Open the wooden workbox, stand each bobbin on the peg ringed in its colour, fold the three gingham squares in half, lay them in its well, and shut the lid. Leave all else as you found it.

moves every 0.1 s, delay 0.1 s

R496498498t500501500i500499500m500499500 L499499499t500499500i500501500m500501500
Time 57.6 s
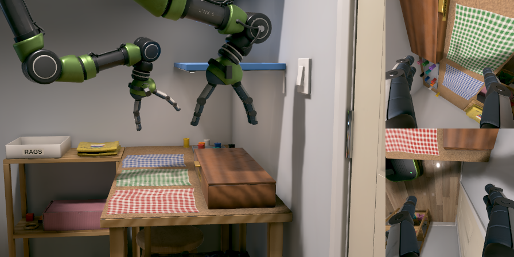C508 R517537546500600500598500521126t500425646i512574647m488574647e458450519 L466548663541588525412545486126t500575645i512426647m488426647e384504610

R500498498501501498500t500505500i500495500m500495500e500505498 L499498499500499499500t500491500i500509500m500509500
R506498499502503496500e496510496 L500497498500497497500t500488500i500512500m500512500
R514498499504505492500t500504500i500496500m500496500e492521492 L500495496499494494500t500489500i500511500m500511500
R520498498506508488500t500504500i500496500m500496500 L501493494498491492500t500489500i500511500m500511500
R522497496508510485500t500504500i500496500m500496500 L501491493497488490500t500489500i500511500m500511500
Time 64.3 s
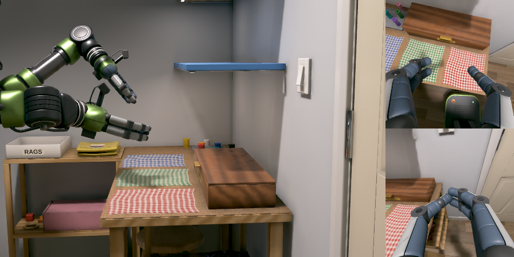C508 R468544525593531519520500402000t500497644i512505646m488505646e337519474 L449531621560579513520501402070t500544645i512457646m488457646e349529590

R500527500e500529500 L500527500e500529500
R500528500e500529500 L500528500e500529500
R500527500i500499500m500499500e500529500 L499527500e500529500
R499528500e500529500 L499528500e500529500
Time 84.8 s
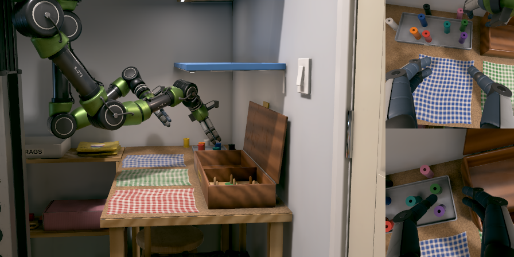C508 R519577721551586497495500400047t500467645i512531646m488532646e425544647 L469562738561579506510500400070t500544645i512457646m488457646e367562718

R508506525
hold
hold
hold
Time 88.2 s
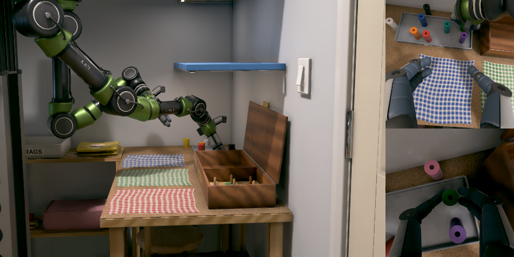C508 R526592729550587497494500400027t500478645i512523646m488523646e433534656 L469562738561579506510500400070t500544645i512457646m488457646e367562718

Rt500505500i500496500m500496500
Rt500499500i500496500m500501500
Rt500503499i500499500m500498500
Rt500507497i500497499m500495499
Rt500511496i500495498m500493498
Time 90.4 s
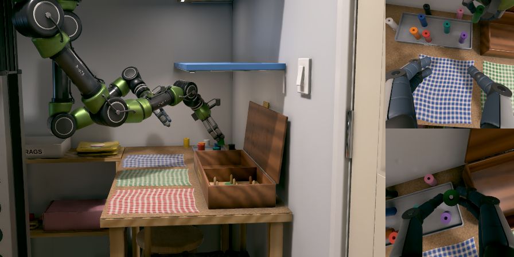C508 R522574720557582493487501401021t500482645i512520646m488521646e426542650 L469562738561579506510500400070t500544645i512457646m488457646e367562718

R493495448499517497500
R495497447499518498500
R497498446499518499500
R498498445499518499500
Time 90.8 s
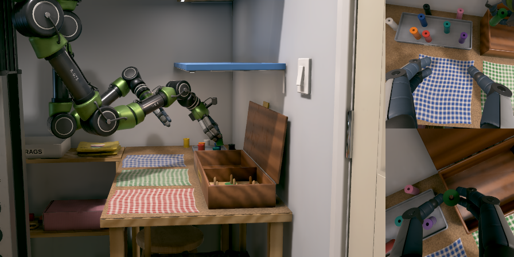C508 R520572704558579482470501405021t500482645i512520646m488521646e419549643 L469562738561579506510500400070t500544645i512457646m488457646e367562718

R498499444499518499500
R499499443500519500500
R500499443500519500500
R501499442500519500500
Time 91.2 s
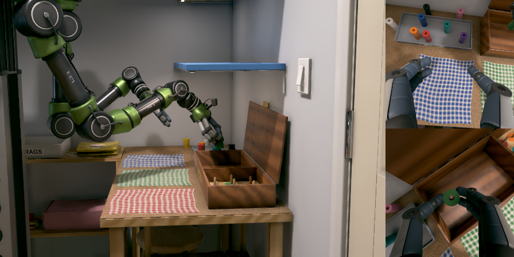C508 R520572684553579470450501414021t500482645i512520646m488521646e415553636 L469562738561579506510500400070t500544645i512457646m488457646e367562718

R502499443499518499500
R503499444499517499500
R504499445500516500500
R505499445500516500500
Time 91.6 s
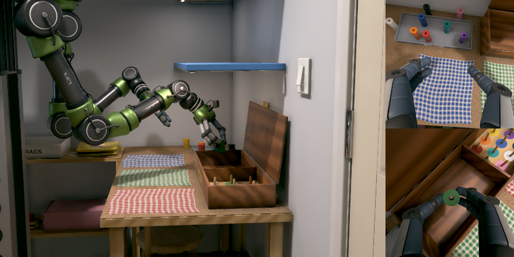C508 R521572667547579460435501424021t500482645i512520646m488521646e414554631 L469562738561579506510500400070t500544645i512457646m488457646e367562718

R505500445500516500500
R505500446500516500500
R506499446500515500500
R507500446500515500500
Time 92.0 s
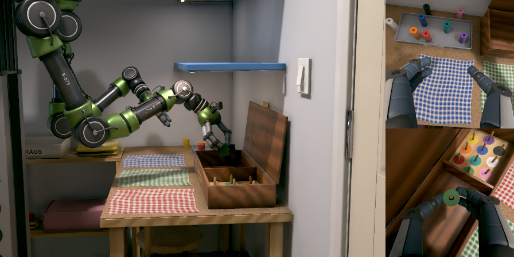C508 R523572650539579453423501436021t500482645i512520646m488521646e414555627 L469562738561579506510500400070t500544645i512457646m488457646e367562718

R507499445500515500500
R508500445500516501500
R508500450501514501500
R507500458500512500500
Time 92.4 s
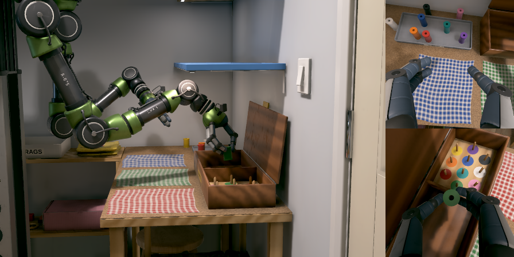C508 R525572636532580449415500448021t500482645i512520646m488521646e416555625 L469562737561579506510500400070t500544645i512457646m488457646e367562718

R506502467502510501500
R505507476505508502500
R504511484508507504500
R502514490509505504500
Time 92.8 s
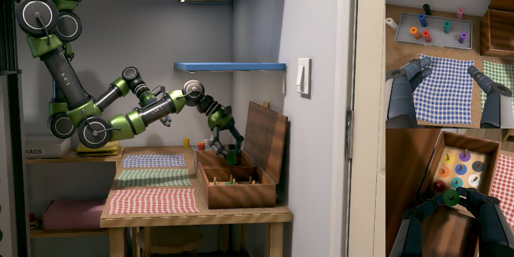C508 R527574625524582449409501458021t500482645i512520646m488521646e419554622 L469562737561579506510500400070t500544645i512457646m488457646e367562718

R501512494508503503500
R500507497505502502500
hold
hold
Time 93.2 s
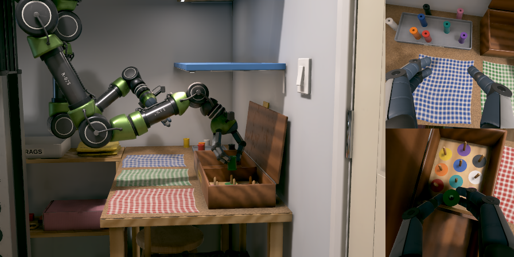C508 R528577624520586454408500461021t500482645i512520646m488521646e420554621 L469562737561579506510500400070t500544645i512457646m488457646e367562718

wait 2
R498501501
R498503502
R497506502
R498507501
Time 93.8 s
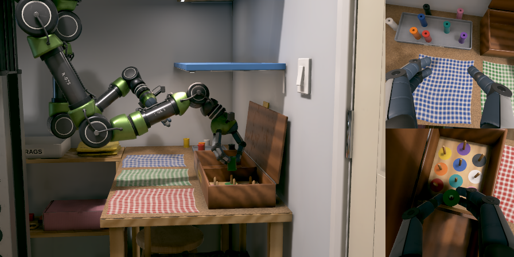C508 R527578624520586454408500461021t500482645i512520646m488521646e420554621 L469562737561579506510500400070t500544645i512457646m488457646e367562718

R498507500
R499507500
R499507500
R499507500
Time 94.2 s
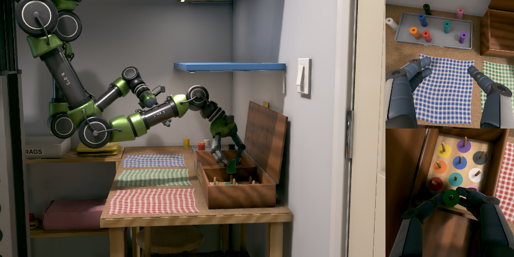C508 R527580624520586454408500461021t500482645i512520646m488521646e419554621 L469562737561579506510500400070t500544645i512457646m488457646e367562718

R499508500
R499508500
R499507500
R499506500
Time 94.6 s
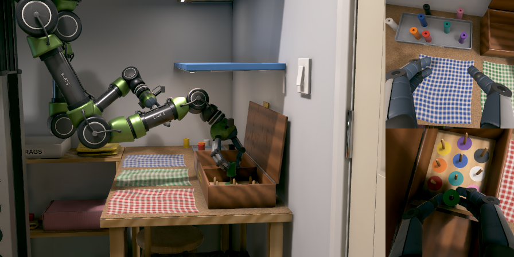C508 R527582624520586454408500461021t500482645i512520646m488521646e419554621 L469562737561579506510500400070t500544645i512457646m488457646e367562718

R499505500
R499504500
R499503499
hold
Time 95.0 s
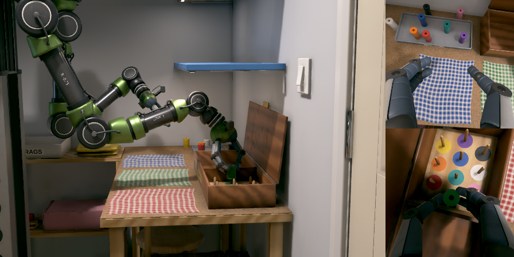C508 R527584624520586454408500461021t500482645i512520646m488521646e418555621 L469562737561579506510500400070t500544645i512457646m488457646e367562718

hold
hold
hold
Rt500505499i500496499m500495499
Rt500501500i500499500m500499500
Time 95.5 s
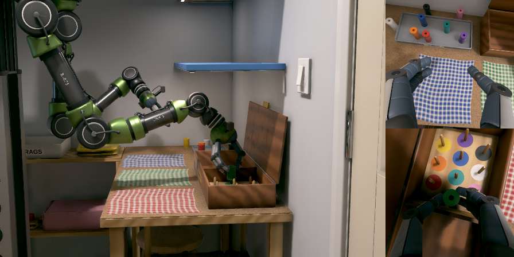C508 R527585624520586454408500461021t500482645i512520646m488521647e418555621 L469562737561579506510500400070t500544645i512457646m488457646e367562718

Rt500499500i500502500m500502500
Rt500498500i500503500m500503500
R500499500t500496500i500504500m500504500
Rt500491500i500506500m500506500
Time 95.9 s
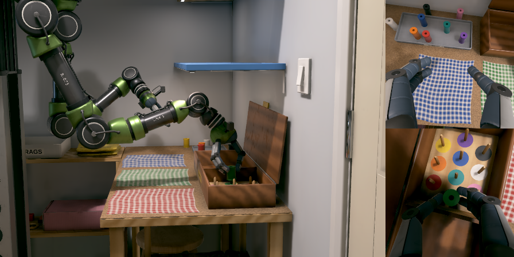C508 R527585624520586454408500461026t500480646i512522646m488524647e418555621 L469562737561579506510500400070t500544645i512457646m488457646e367562718

Ri500504500m500504500
Rm500501500
hold
hold
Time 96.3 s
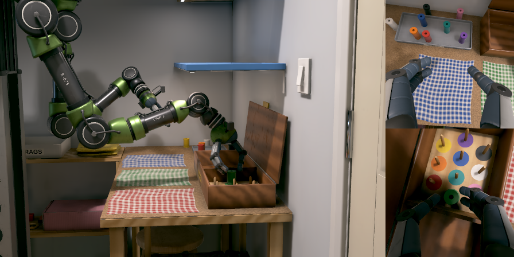C508 R527585624520586454408500461038t500472646i512527646m488528647e418555621 L469562737561579506510500400070t500544645i512457646m488457646e367562718

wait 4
R498489503
R496479505500499500500
R492472505499496499500
R486472501498492498500
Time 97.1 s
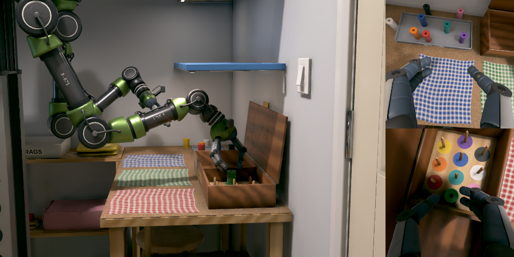C508 R527582625520586454408500461038t500471646i512527646m488527647e419554621 L469562737561579506510500400070t500544645i512457646m488457646e367562718

R478477493496487498500
R470482486495483497500
R463487480494481497500
R459490477495480497500
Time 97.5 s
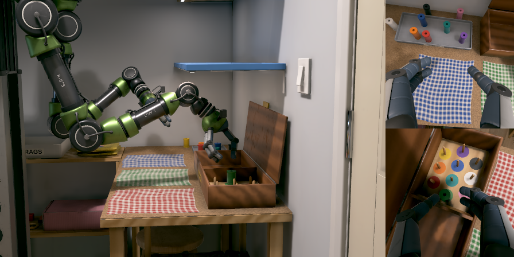C508 R521575623529584454414501448038t500471646i512527646m488527647e413557619 L469562738561579506510500400070t500544645i512457646m488457646e367562718

R459491476496480497500
R460492476497480498500
R461493476498479498500
R461493475499479499500
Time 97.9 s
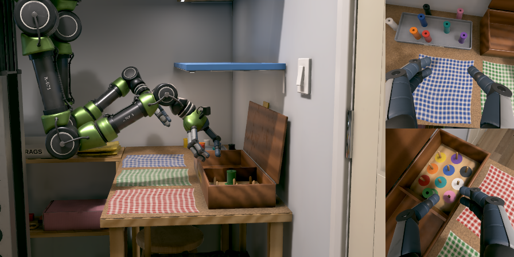C508 R507572615542581459429501429038t500471646i512527646m488527647e394561613 L469562737561579506510500400070t500544645i512457646m488457646e367562718

R461493475500479499500
R461493474500479499500
R460493474500479499500
R460493473499479499500
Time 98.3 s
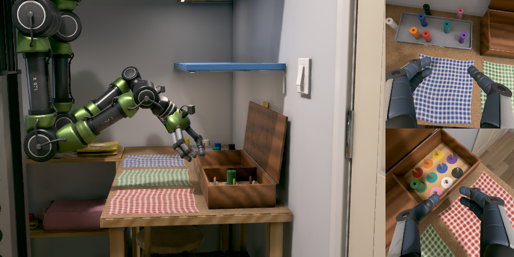C508 R496570607551580470447501415038t500471646i512527646m488527647e380562611 L469562737561579506510500400070t500544645i512457646m488457646e367562718

R459493472499479499500
R459494471499479499500
R459494470500479499500
R459495470500479499500
